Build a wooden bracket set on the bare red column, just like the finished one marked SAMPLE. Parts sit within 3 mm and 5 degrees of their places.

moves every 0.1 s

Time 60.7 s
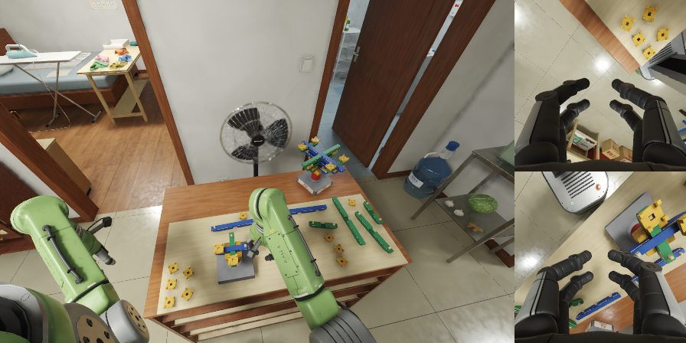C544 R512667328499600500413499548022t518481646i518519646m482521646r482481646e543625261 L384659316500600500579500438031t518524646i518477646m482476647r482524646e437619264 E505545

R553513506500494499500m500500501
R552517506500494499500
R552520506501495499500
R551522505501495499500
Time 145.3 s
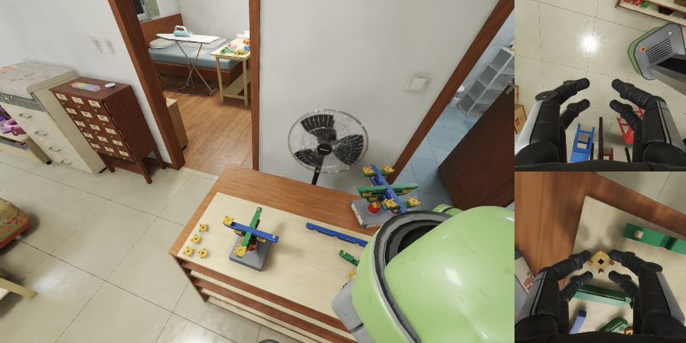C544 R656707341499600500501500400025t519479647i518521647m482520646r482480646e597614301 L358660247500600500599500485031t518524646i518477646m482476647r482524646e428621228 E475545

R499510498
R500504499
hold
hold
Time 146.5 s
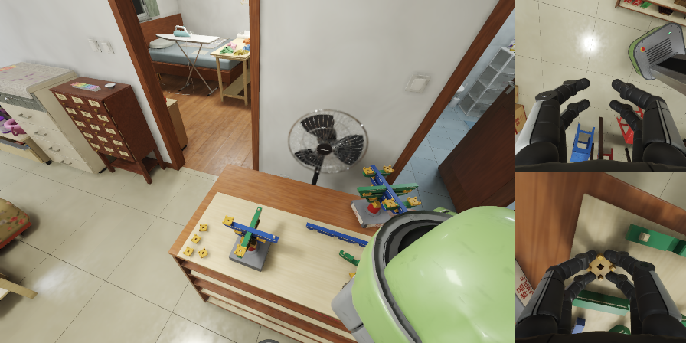C544 R656710341500600501501501400009t519488647i518513647m482515647r482486647e598614302 L358660247500600500599500485031t518524646i518477646m482476647r482524646e428621228 E475545

Rt500505497i500492496m500493497r500507497
Rt500507497i500489495m500490496r500510496
Ri500490496
Ri500492497
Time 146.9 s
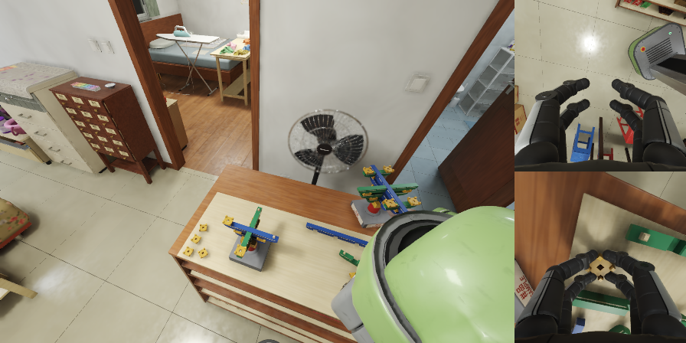C544 R656710341500600501501501400006t519489646i518511646m482514646r482487646e598614302 L358660247500600500599500485031t518524646i518477646m482476647r482524646e428621228 E475545

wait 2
Rt499504498i500493497m500493497r500507497
R499499499t499503498i500495498m500494498r500506498
R498499498
R498498498
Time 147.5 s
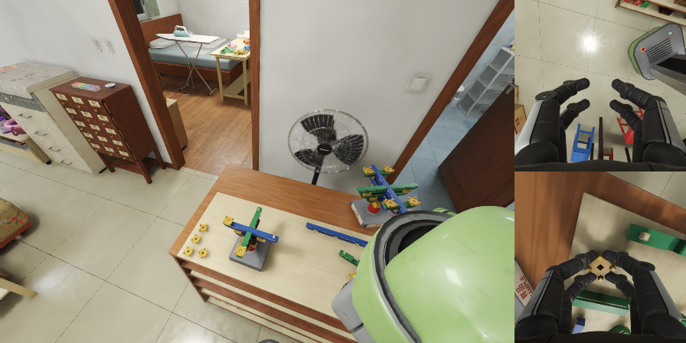C544 R655710341500600501501501400006t519489646i518512646m482514646r482486646e598615302 L358660247500600500599500485031t518524646i518477646m482476647r482524646e428621228 E475545

R499498499m500494498
hold
hold
R500492499
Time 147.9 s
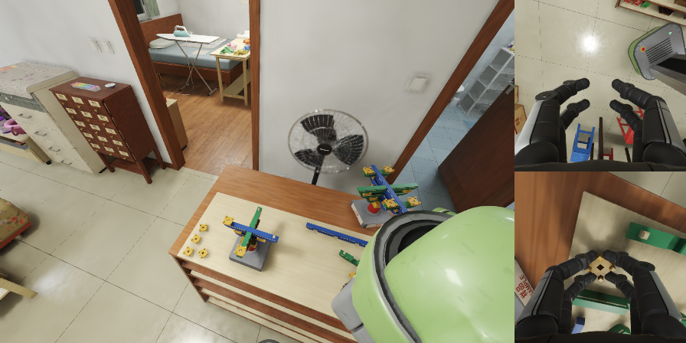C544 R655710341500600501501501400006t519489646i518512646m482514646r482486646e597615301 L358660247500600500599500485031t518524646i518477646m482476647r482524646e428621228 E475545

R499485499
R497481499
R492481498i500494497m500493497r500507497
R480484499500499500500t500505498i500493497m500492497r500508497
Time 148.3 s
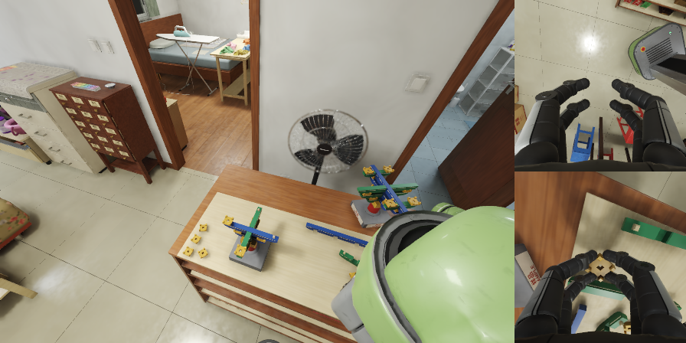C544 R654703341500600501501501400006t519489646i518511646m482514646r482486646e593617299 L358660247500600500599500485031t518524646i518477646m482476647r482524646e428621228 E475545

R467488500500498500500i500492497m500491497r500509497
R455489502500497500500
R448488503499496501500
R446487504499496501500r500509496
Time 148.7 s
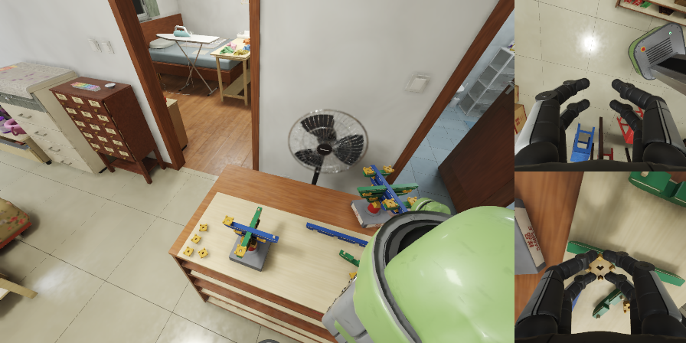C544 R634697343501600501506501400006t519489646i518511646m482513646r482486646e577625293 L358660247500600500599500485031t518524646i518477646m482476647r482524646e429621228 E475545

R447487505500496501500
R447486506500496501500
R448484507499496501500
R449482508499496501500
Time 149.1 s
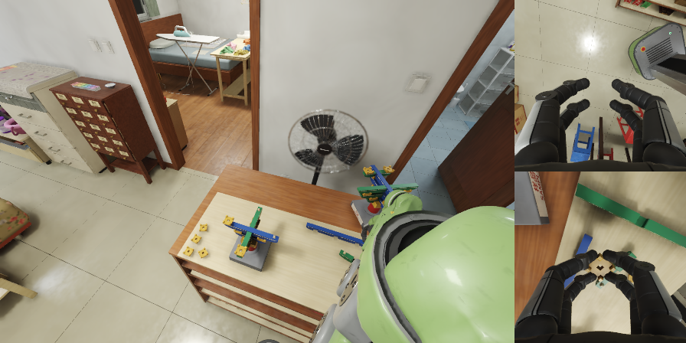C544 R612690346501600501512501401006t519489646i518511646m482514646r482487646e563628287 L358660247500600500599500485031t518524646i518477646m482476647r482524646e429621228 E475545

R450482509500496501500
R450481510500495502500
R450479511499495502500
R451478512499496501500
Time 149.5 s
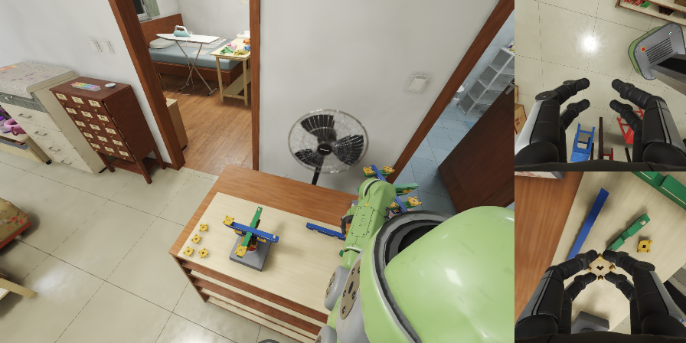C544 R590681351501600501518500402006t519489646i518511646m482514646r482487646e554627284 L358660247500600500599500485031t518524646i518477646m482476647r482524646e429621228 E475545

R452479513500496501500
R451479513500496501500
R451479513499496501500
R451480513500496501500
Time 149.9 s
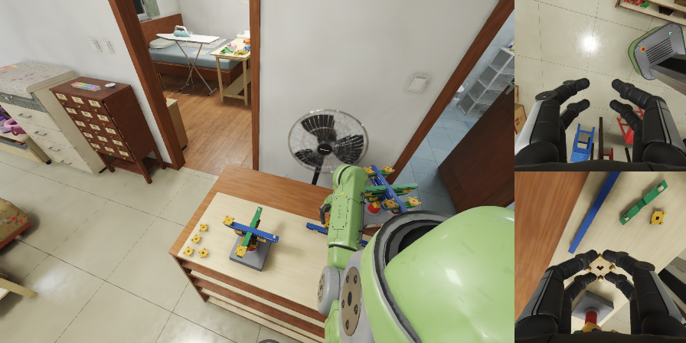C544 R569672357501600500524500403006t519489646i518511646m482514646r482487646e548624284 L358660247500600500599500485031t518524646i518477646m482476647r482524646e429621228 E475545

R451481514500495501500
R450482513500495501500
R450483512500496501500
R450485511500496501500
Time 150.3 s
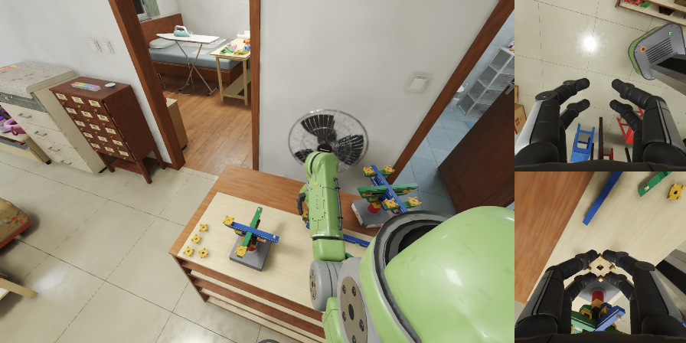C544 R548665363501600501530500405006t519489646i518511646m482514646r482487646e544621287 L358660247500600500599500485031t518524646i518477646m482476647r482524646e429621228 E475545

R449487511500496501500
R448489511500496501500
R447492510500496501500
R448495508500496501500
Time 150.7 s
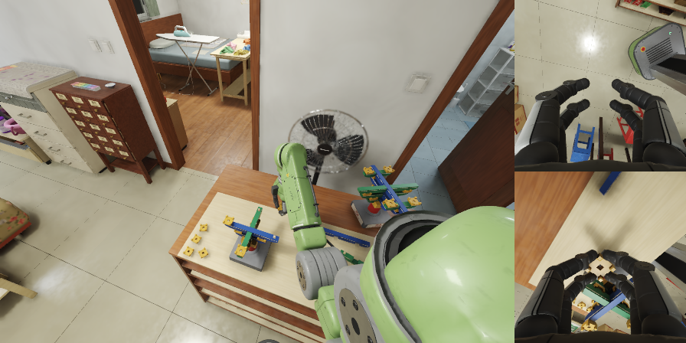C544 R525661367501600500536500407006t519489646i518511646m482514646r482487646e538619293 L358660247500600500599500485031t518524646i518477646m482476647r482524646e429621228 E475545

R450496507500496501500
R456499505500497501500
R465501504500498501500
R476504502
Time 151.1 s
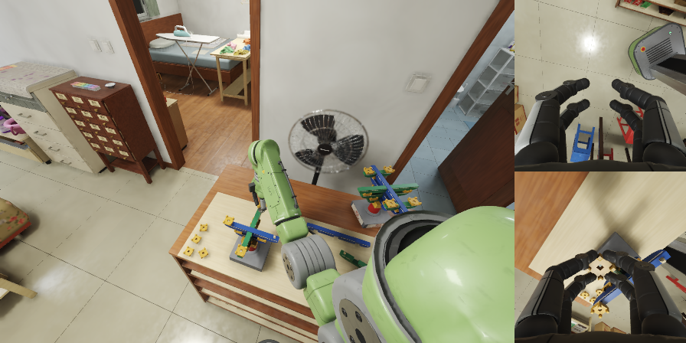C544 R507661370501600500540499408006t519489646i518511646m482514646r482487646e531618299 L358660247500600500599500485031t518524646i518477646m482476647r482524646e430621228 E475545

R486505501
R494503500t499504498i501495498m501492497r501508497
Rt499503499i501496499m501494498r501506498
Ri501496499m501494498r501506498
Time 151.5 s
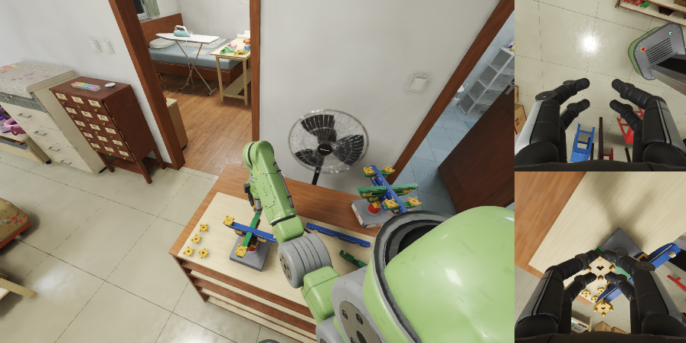C544 R504662370500600500540500408007t519489646i518512646m482514646r482487646e529618300 L358660247500600500599500485031t518524646i518477646m482476647r482524646e429620228 E475545

Ri501496499m501494498r501506498
Ri501495498m501493497r501506498
hold
hold
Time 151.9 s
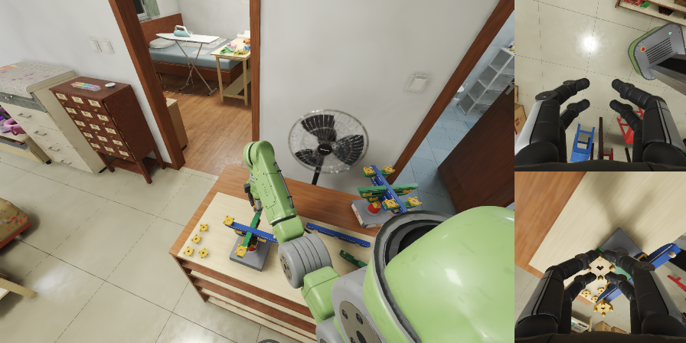C544 R505662370500600500540500408007t519489646i518512646m482514646r482486646e529619300 L358660247500600500599500485031t518524646i518477646m482476647r482524646e429620228 E475545

R502500500
hold
hold
hold
R502502499501498501500
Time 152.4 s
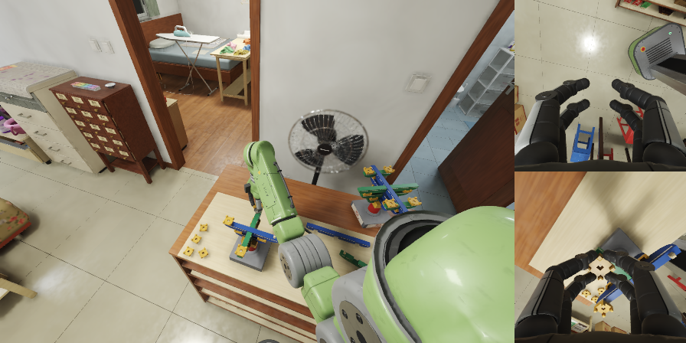C544 R505663370500600500540500408007t519489646i518512646m482514646r482486646e529619300 L358660247500600500599500485031t518524646i518477646m482476647r482524646e429620228 E475545

R503505499
R503509498
R502511498
R501508499500499500500
